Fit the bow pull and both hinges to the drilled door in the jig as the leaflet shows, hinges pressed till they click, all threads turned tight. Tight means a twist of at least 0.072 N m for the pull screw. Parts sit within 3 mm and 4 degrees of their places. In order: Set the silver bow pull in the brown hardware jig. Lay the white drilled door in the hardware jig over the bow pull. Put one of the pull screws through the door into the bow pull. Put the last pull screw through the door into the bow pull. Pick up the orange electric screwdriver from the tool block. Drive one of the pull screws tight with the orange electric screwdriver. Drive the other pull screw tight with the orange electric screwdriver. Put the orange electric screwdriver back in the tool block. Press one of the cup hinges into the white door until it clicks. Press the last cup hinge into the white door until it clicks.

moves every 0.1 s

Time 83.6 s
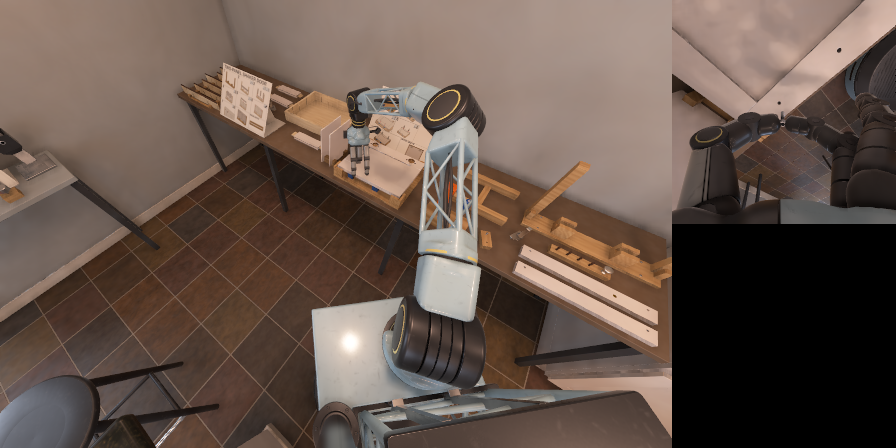C556 R526701480501600494511494401005t500483658i530600674m500511659r470599674e571589388 E492556

R498522502501503500500
R500513501500502500500
R500505501
hold
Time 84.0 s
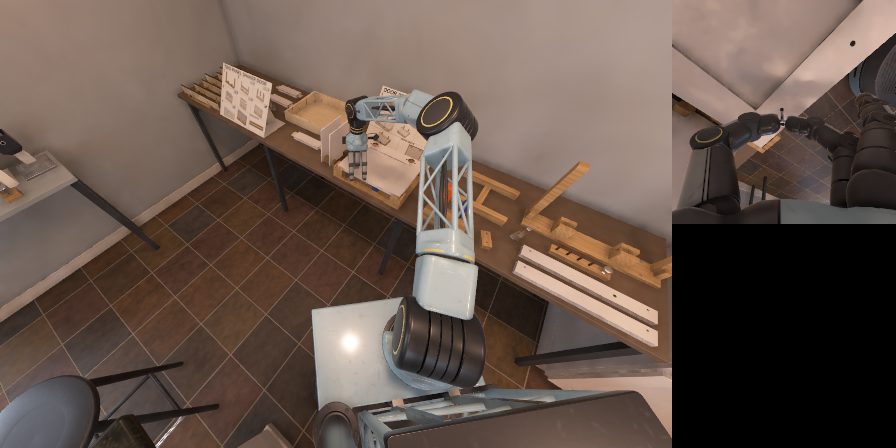C556 R525707481501600494507494400005t500483658i530600674m500511659r470599674e570593389 E492556

hold
hold
hold
R500501499501500500500
R500502499502500500500
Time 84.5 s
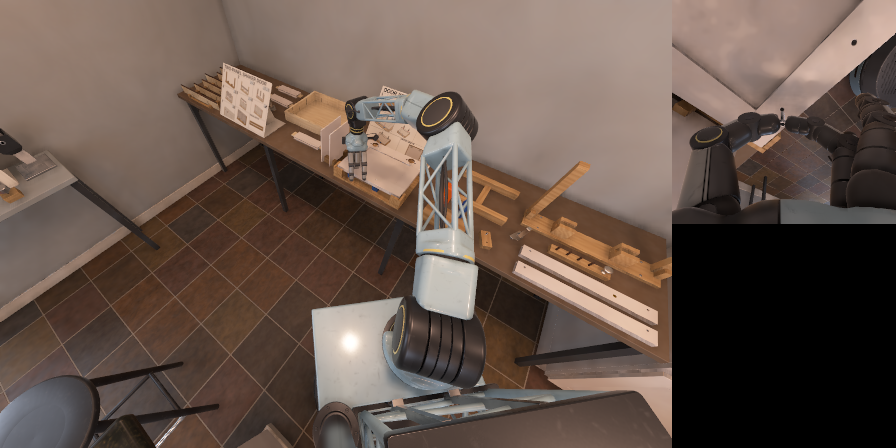C556 R525707481501600494507494400005t500483658i530600674m500511659r470599674e570593389 E492556

R500502499503500500500
R500503499503500500500
R499503499
R500503500501500500500
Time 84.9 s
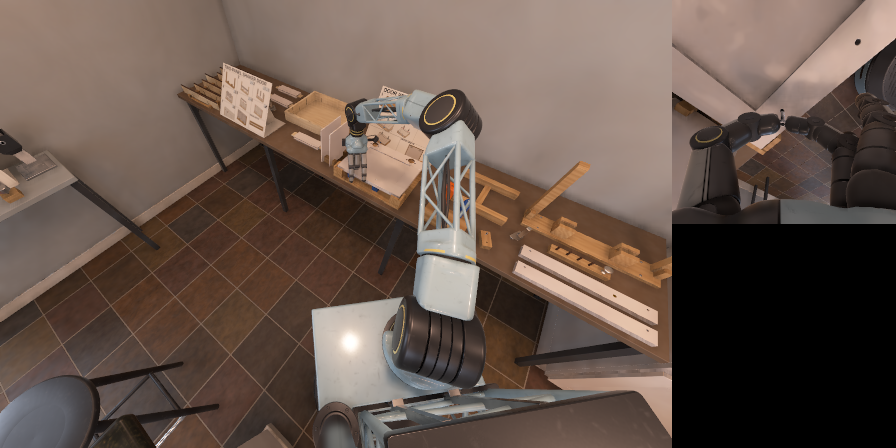C556 R525709481501600498507498400005t500483658i530600674m500511659r470599674e571591389 E492556

R499502500501500500500
hold
hold
Rt500503498m500496498
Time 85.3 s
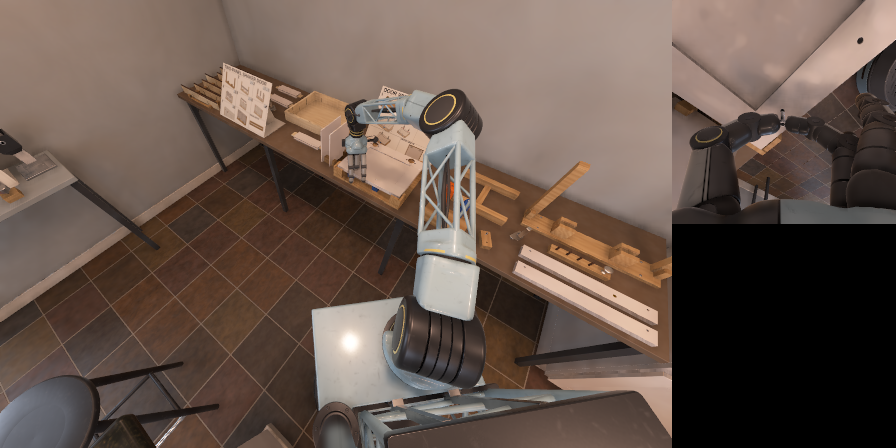C556 R524709481501600499507499400005t500483658i530600674m500511659r470599674e571591389 E492556

hold
hold
hold
R501502500
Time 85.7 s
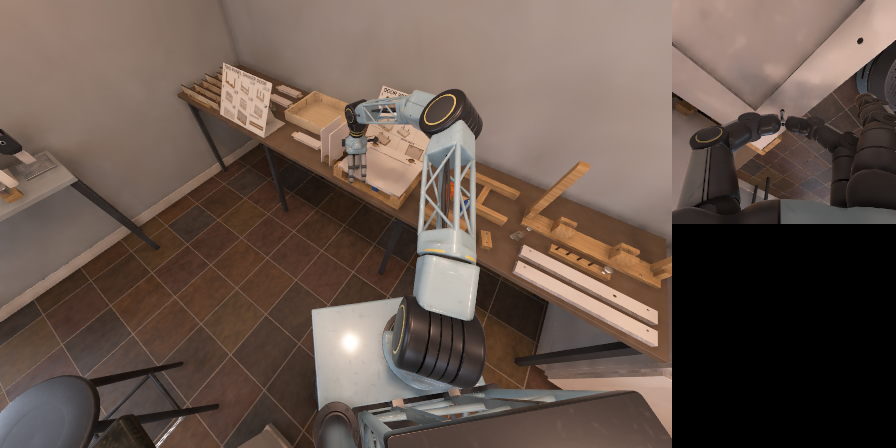C556 R525709481501600499507499400004t500484657i530600674m500511659r470599674e571591389 E492556

R501504500
R501506500
R500507500
R500508499
